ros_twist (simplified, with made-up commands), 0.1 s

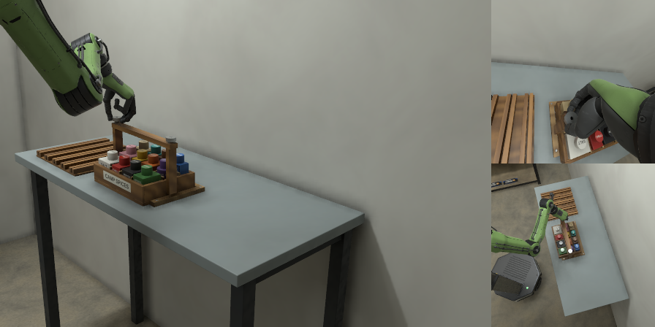R 476 -395 182, 14 16 -98, 0 -99 -16, 20, tips 13 27 125, 24 62 125, 6 61 124, -10 41 58. Base. Camera -1087 -492 557, 93 -18 -32, -17 -98 4

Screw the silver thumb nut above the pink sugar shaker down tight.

twist: {linear: {x: 0.005, y: 0.000, z: -0.003}, angular: {x: -0.13, y: -0.06, z: 0.32}}
gripper: {position: 0.018}
thumb: {thumb_x: -0.012, thumb_y: -0.062, thumb_z: 0.011}
index: {index_x: -0.001, index_y: 0.019, index_z: 0.000}
middle: {middle_x: 0.000, middle_y: 0.020, middle_z: -0.001}
ring: {ring_x: 0.000, ring_y: 0.000, ring_z: 0.000}
cmd_vel: {linear: {x: 0.000, y: 0.000}, angular: {z: 0.00}}
